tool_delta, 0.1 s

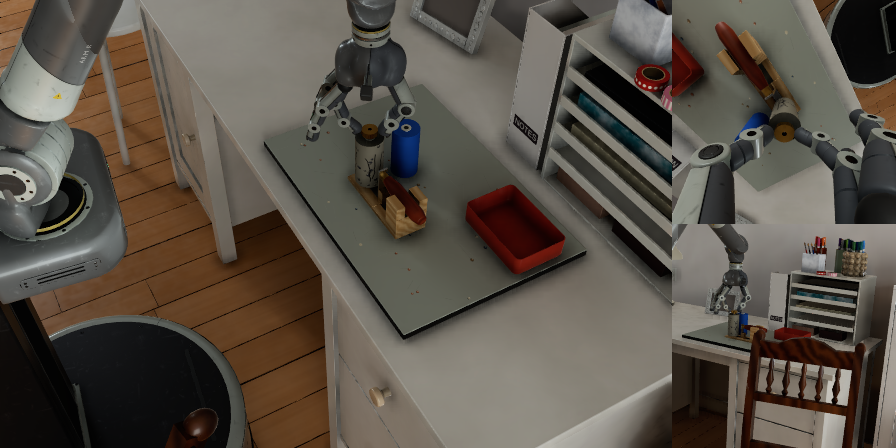R 40 899 1062, 0 100 0, -99 0 15, 27, tips 0 -26 174, 30 94 176, 0 24 177, -30 94 176. Base. Camera 1051, -1 73 68, 100 2 0

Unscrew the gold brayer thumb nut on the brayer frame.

R500500501500500551503t500499500i500504498m500501501r500504498
